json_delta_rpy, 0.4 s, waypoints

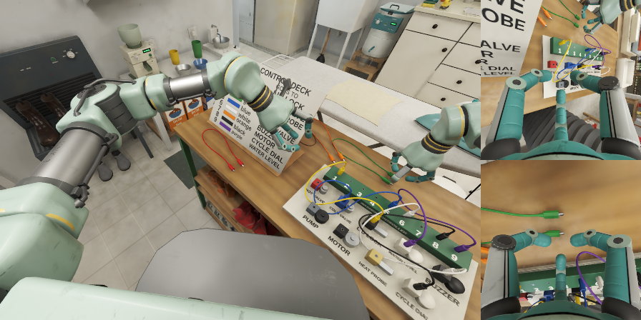R 522 -471 867, 0 0 -100, -99 -15 0, 34, tips 0 -25 133, 22 12 133, -21 12 133. L 499 -107 1029, 0 -70 -71, 0 -71 70, 34, tips 0 25 146, 22 -12 147, -22 -12 147. Base. Camera 102 7 1408, 62 7 -78, 12 -99 0

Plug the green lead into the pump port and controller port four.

{"right": {"position": {"x": 0.6, "y": -1.7, "z": -44.3}, "rotation": {"roll": -0.3, "pitch": -0.2, "yaw": -2.1}, "grip": 0.21, "thumb": {"thumb_x": 0.0, "thumb_y": 1.2, "thumb_z": 0.0}, "index": {"index_x": -1.1, "index_y": 0.0, "index_z": 0.0}, "middle": {"middle_x": 1.2, "middle_y": -0.2, "middle_z": 0.0}}, "left": {"position": {"x": -0.1, "y": 0.1, "z": -0.2}, "rotation": {"roll": -0.3, "pitch": 0.1, "yaw": -0.1}, "thumb": {"thumb_x": 0.0, "thumb_y": 0.1, "thumb_z": 0.7}, "index": {"index_x": -0.3, "index_y": 0.2, "index_z": -0.1}, "middle": {"middle_x": -0.1, "middle_y": -0.1, "middle_z": -0.1}}, "base": {"forward": 0.0, "left": 0.1, "turn_left": 0.0}}
